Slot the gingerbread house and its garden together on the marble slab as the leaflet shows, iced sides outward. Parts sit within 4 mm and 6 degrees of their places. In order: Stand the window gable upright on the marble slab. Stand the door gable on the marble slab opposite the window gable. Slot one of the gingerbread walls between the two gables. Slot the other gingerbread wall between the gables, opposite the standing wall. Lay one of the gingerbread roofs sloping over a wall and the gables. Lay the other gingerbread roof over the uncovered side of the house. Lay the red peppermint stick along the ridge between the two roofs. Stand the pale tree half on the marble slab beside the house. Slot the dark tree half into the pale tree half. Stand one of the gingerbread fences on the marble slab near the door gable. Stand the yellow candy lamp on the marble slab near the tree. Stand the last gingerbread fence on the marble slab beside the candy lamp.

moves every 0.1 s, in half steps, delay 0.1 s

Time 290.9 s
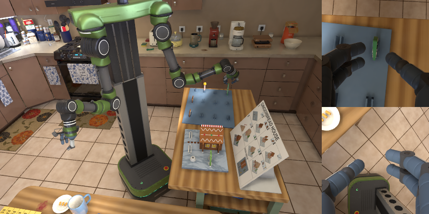C535 R360696449455589504437465570029t500476646i512522647m488523647e407681527 L626702613506585553598505480028t500523646i512478647m488478647e523678587

L501542528
L499542527
L500536524
L499524517
hold
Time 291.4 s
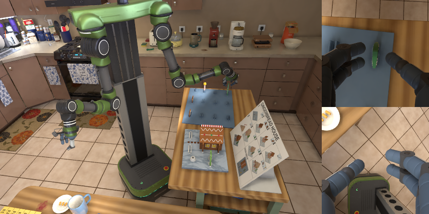C535 R360696449455589504437465570029t500476646i512522647m488523647e407681527 L627710618506585553598505480028t500523646i512478647m488478647e522678588

hold
Lt500495500i500505500m500505500
Lt500494500m500506500
Lt500494500i500505500
Lt500494500i500505500m500506500
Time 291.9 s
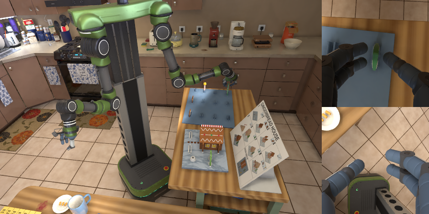C535 R360696449455589504437465570029t500476646i512522647m488523647e407681527 L627711618506585553598505480019t500519646i512482647m488482647e521678588

Lt500494500i500505500m500506500
Lt500494500i500505500m500506500
Lt500494500i500506500m500506500
Lt500494500i500506500m500506500
Lt500499500i500506500m500501500
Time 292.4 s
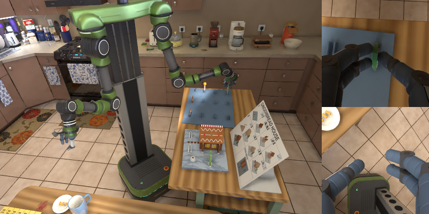C535 R360696449455589504437465570029t500476646i512522647m488523647e407681527 L627711618506585553598505480005t500511646i512489647m488489647e521678588

Lt500496498i500502499m500503498
Lt500493496i500504497m500505497
Lt500491496i500504497m500507497
Li500506497
hold
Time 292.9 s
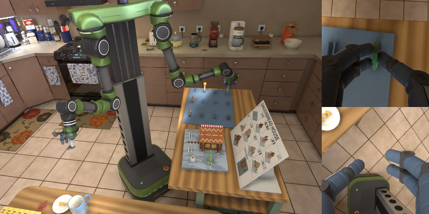C535 R360696449455589504437465570029t500476646i512522647m488523647e407681527 L627711618506585553598505480003t500510646i512489647m488490647e521678588

hold
L498484501
L498470501
L497452497
L494444487500504500500
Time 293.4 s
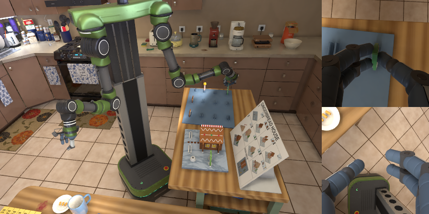C535 R360696449455589504437465570029t500476646i512522647m488523647e407681527 L627709618506585553598505480003t500510646i512490646m488490647e522678588

L485440455500510500500
L473440420500518500500
L463444389500524500500
L456448372500528500500
L454452363500530500500
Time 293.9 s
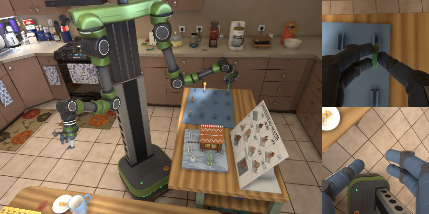C535 R360696449455589504437465570029t500476646i512522647m488523647e407681527 L623698606511584552596505471003t500510646i512490646m488490647e520679587

L451456360500532500500
L452458359500532500500
L450460359498534501500
L451462357498534501500
L450462359498534501500
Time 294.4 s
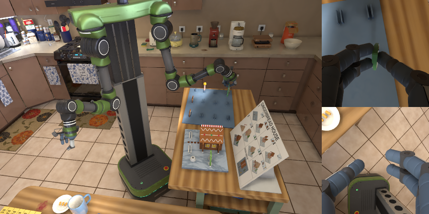C535 R360696449455589504437465570029t500476646i512522647m488523647e407681527 L615690579522584549587505452003t500510646i512490646m488490647e513680583

L450462359498534501500
L448462360500534500500
L448460360499534498500
L447462358499534498500
L447460358497534500500
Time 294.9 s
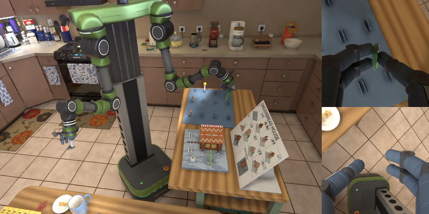C535 R360696449455589504437465570029t500476646i512522647m488523647e407681528 L606683552533584543574505433003t500510646i512490646m488490647e512680579

L445462360497534500500
L444462361497534500500
L442462362497534500500
L442462362497534500500
L442462362499534498500
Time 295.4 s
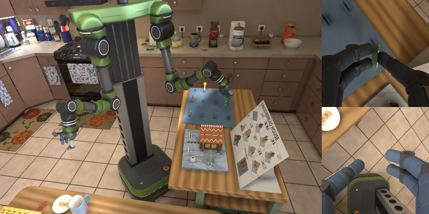C535 R360696449455589504437465570029t500476646i512522647m488523647e407681528 L596676524542584534558504418003t500510646i512490646m488490647e513679571

L442462362499534498500
L442460362497534497500
L441464364499534498500
L441468364499534498500
L438474363499534498500
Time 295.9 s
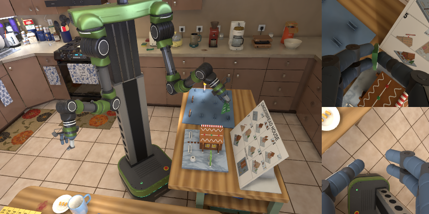C535 R360696449455589504437465570029t500476646i512522647m488523647e407681528 L585669497550584523538503408003t500510646i512490646m488490647e515675560

L435480363497536500500
L431492364498536501500
L428506367498536501500
L428522370501534502500
L426536374501534502500
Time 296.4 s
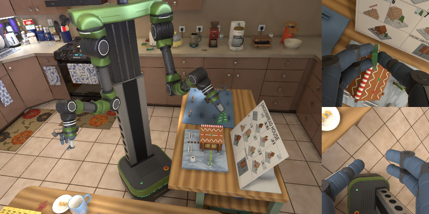C535 R360696449455589504437465570029t500476646i512522647m488523647e407681528 L572667470554584511516503401003t500510646i512490646m488490647e514671547

L425552380503534503500
L426564387503532503500
L431578398501530504500
L441584413501526504500
L458582442500518503500
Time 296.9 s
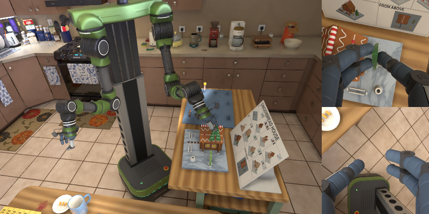C535 R360696449455589504437465570029t500476646i512522647m488523647e407681528 L559678447554584502495506400003t500510646i512490646m488490647e510667540

L476568466498512501500
L490546488
hold
hold
L500502503
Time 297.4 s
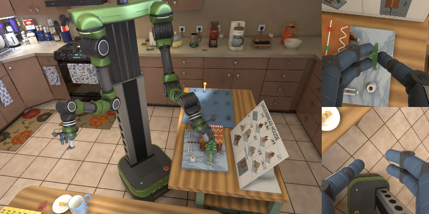C535 R360696449455589504437466570029t500476646i512522647m488523647e407681528 L554688441553585498488505401003t500510646i512490646m488490647e508668539

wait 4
L501498504
hold
L501498504
hold
hold
L503504503501502502500
L504510502503502503500
L504522502
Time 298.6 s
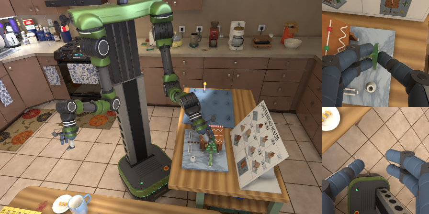C535 R360696449455589504437465570029t500476646i512522647m488523647e407681528 L554689441553585498488505401003t500510646i512490646m488490647e508668540

L503532503501502502500
L503540503
L501542504
L500540503
L500536503500500500500
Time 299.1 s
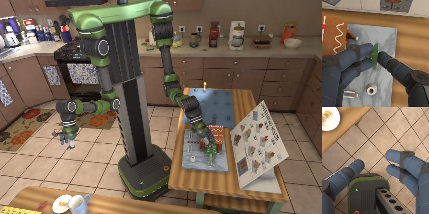C535 R360696449455589504437465570029t500476646i512522647m488523647e407681528 L555695441552585499487506401003t500510646i512490646m488490647e509668541

L500532503
L500526503
L500518503
hold
hold
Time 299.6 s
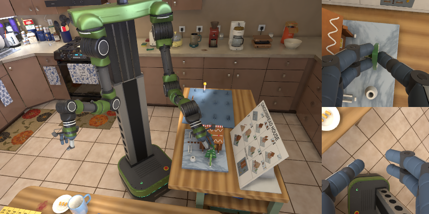C535 R360696449455589504437465570029t500476646i512522647m488523647e407681528 L555701441552585499487507401003t500510646i512490646m488490647e508669542

hold
hold
L500508503
L500518503
L501528504
L501532504
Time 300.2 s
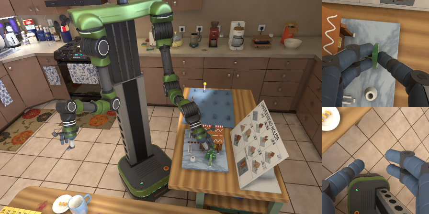C535 R360696449455589504437465570029t500476646i512522647m488523647e407681528 L555703441552585499487507401003t500510646i512490646m488490647e508669542

L501532504
L500528503
hold
hold
L500502503
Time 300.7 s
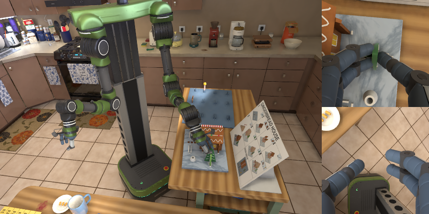C535 R360696449455589504437465570029t500476646i512522647m488523647e407681528 L555709441552585499487507401003t500510646i512490646m488490647e508670543

hold
hold
Lt500496499i500503499m500504499
Lt500499500i500501500m500501500
Lt500502500i500498500m500499500
Lt500503500i500497500m500497500
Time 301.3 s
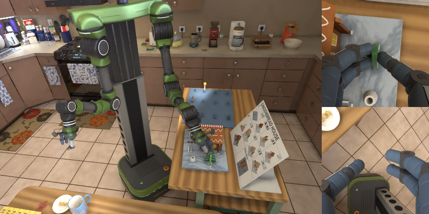C535 R360696449455589504437466570029t500476646i512522647m488523647e407681528 L555709441552585499487507401004t500510646i512489647m488489647e508670543

Lt500504500i500496500m500496500
Lt500509500i500493500m500492500
Lt500512500m500492500
Lt500512500
Lt500506500m500497499
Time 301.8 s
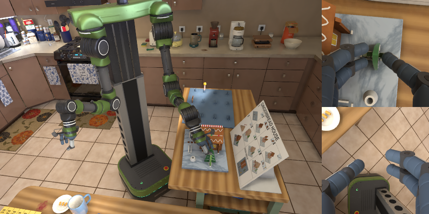C535 R360696449455589504437465570029t500476646i512522647m488523647e407681528 L555709441552585499487507401021t500520645i512482647m488481647e508670543

Lt500501500i500499500
R508498501t500503499i500498499m500497499 L497488503t500498500
R523498499t500506498i500495499m500495499 L487474503
R551500495t500502499i500498499m500498499 L477456507t500498500
R585498488t500504499i500497499m500497499 L469438516500498500500
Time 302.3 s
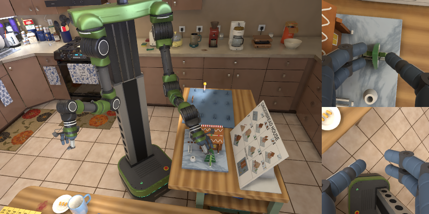C535 R361696449455589504437465570023t500480645i512520646m488520646e407681528 L554707441552585499487507401025t500522645i512480647m488480646e508670543

R612498483t500498501i500501501m500501501 L477424538501496502500
R631496480m500501501 L496414569504492502500
R638498482t500498501 L518412598505488503500
R639500483 L531416619507484505500
R626500487 L537428632507484505500
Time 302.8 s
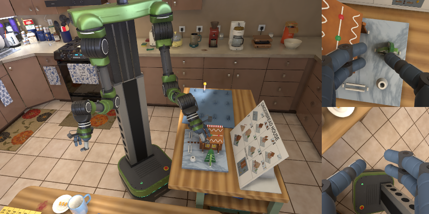C535 R383696445454589504438465570025t500479645i512520647m488520647e407681530 L552693451551586502491508401024t500521645i512480647m488480646e507671546

R602500489 L542440641507482505500
R569498494 L544456647507482505500
R537498497 L547468650508482503500
L545480651508482503500
L547488652508482503500
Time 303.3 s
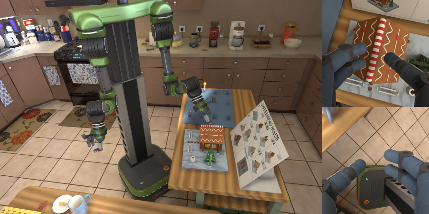C535 R399696443454589504438465570025t500478645i512520647m488520647e406681529 L560683477548587511501511401024t500521645i512480647m488480646e508676557

L545496654508482503500
L545500654508482503500
L544502652507482502500
L542502654507482502500
L541502652507482502500
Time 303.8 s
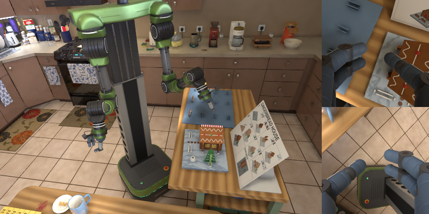C535 R399696443455589504438465570025t500478645i512520647m488520647e406681528 L569682506544588520512516402024t500521645i512480647m488480646e506680572

L540502653508480503500
L538502652508480503500
L538502652508480503500
L537502653507480502500
L537504653507480502500
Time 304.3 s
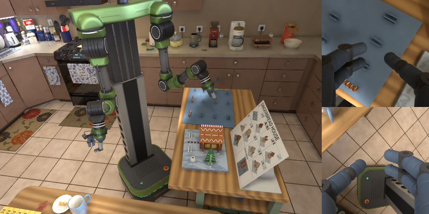C535 R399696443455589504437465570025t500478645i512520647m488520647e406681528 L577683535539588529524520405024t500521645i512480647m488480646e501681583

L535504654508480501500
L534502653508480501500
L532502654508480501500
L531500653507480499500
L530502654507478499500
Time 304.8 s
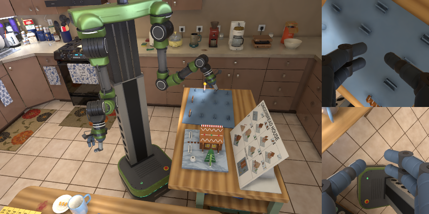C535 R399696443455589504437465570025t500478645i512520647m488520647e406681528 L583683565534587537536525410024t500521645i512480647m488480646e495681588

L530504654508478501500
L528504655508478501500
L528504652508480501500
L525502637507482499500
L520500612506486498500
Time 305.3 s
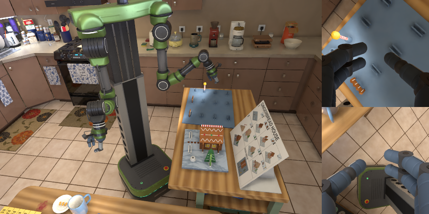C535 R399696443455589504437465570025t500478645i512520647m488520647e406681528 L589684594528585545548529417024t500521645i512480647m488480646e495681588

L513500579504490499500
hold
hold
hold
hold
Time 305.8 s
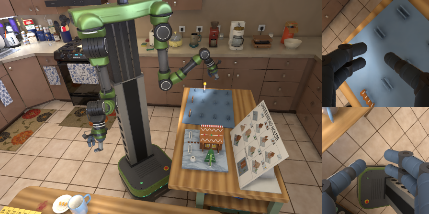C535 R399696443455589504438465570025t500478645i512520647m488520647e406681528 L591684606525584548552530420024t500521645i512480647m488480646e497681587

hold
hold
hold
R500500503
L497500500
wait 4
B498504503
B495512509
B491521516
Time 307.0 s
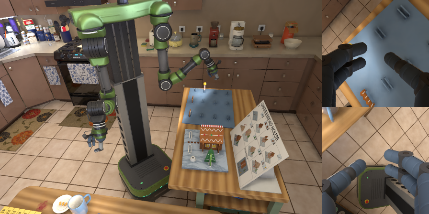C535 R400696443455589504437465570025t500478645i512520647m488520647e406681529 L591684606525584549552530420024t500521645i512480647m488480646e497681588

B487530522
B483538528
B479546533
B476552538
B473557542
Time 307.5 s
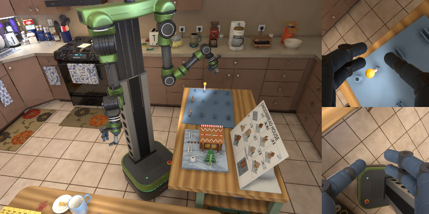C535 R420696455455589500432465564025t500478645i512520647m488520647e419681541 L597684634521584551559530425024t500521645i512480647m488480646e505681607

B471560546
B470563548
B469566550
B468567551
B468567551
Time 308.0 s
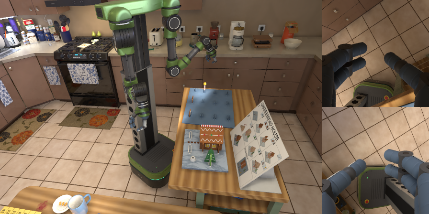C535 R455696484455589493422465552025t500478645i512520647m488520647e440681568 L601684689513584553570530435024t500521645i512480647m488480646e515681648

R497498503 B469565549
B471562547
B472558544
L495496497 B475553540
B478548536
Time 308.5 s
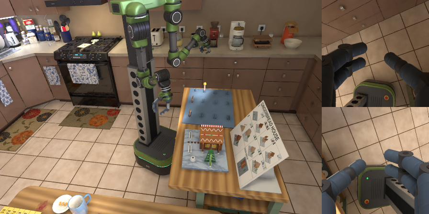C535 R488696520457589485414465538025t500478645i512520647m488520647e458681600 L597685747503584554580530448024t500521645i512480647m488480646e518681691

B482541531
B485533525
B489525518
B493516512
B497508506
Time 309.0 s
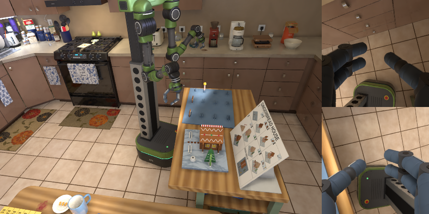C535 R504696544459589480411465529025t500478645i512520647m488520647e466681621 L588685781498584554585530457024t500521645i512480647m488480646e516681717

hold
hold
hold
hold
hold
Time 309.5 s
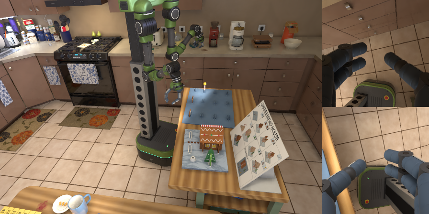C535 R505696545459589480411465528025t500478645i512520647m488520647e467681623 L587684783497584555585530458024t500521645i512480647m488480646e516681720

R509504511497500497500
R524512516495498497500
R553526528491496492500
R579536540485494489500
R598544553481494484500
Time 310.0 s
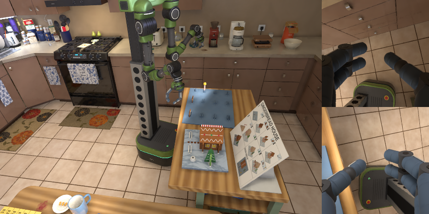C535 R508697548461589478410467529025t500478645i512520647m488520647e466681624 L587685784497584555585530458024t500521645i512480647m488480646e516681720

R607548561479492481500
R610550564477492480500
R610554564477490480500
R609554562477490480500
R603554559479490479500
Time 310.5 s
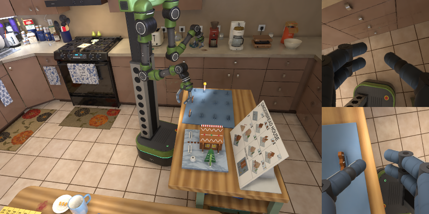C535 R529707558471589464406480528025t500478645i512520647m488520647e459681626 L588685784497584555585530458024t500521645i512480647m488480646e516681720

R586544550482492482500
R565532539487494485500
R539518524
hold
hold
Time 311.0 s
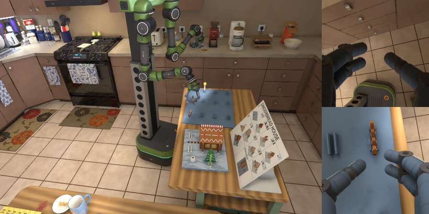C535 R545715566482586453403493525025t500478645i512520647m488520647e458681624 L588685784497584555585530458024t500521645i512480647m488480646e516681720

hold
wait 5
R497498497
hold
hold
hold
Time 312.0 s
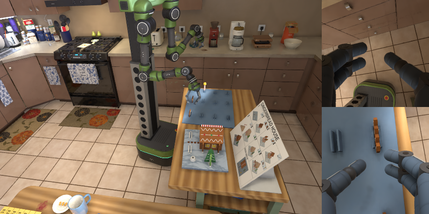C535 R546715567483586453403494525025t500478645i512520647m488520647e458681624 L588685784497584555585530458024t500521645i512480647m488480646e516681720

hold
R492504494
R486510483
R481522474
R480530467499502498500
R481540466
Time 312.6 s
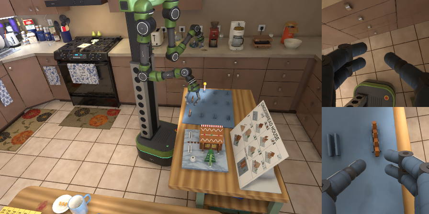C535 R545717564483587453403494525025t500478645i512520647m488520647e457681624 L588685784497584555585530458024t500521645i512480647m488480646e516681720

R484544469
R486544475
R489538478
R493526485
hold
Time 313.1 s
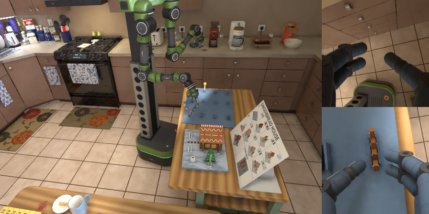C535 R542725559483586453403495526025t500478645i512520647m488520647e456680626 L588685784497584555585530458024t500521645i512480647m488480646e516681720

hold
R497500500t500504500i500495500m500495500
Rt500505500i500494500
Rt500505500i500494500m500495500
Rt500505500i500494500m500494500
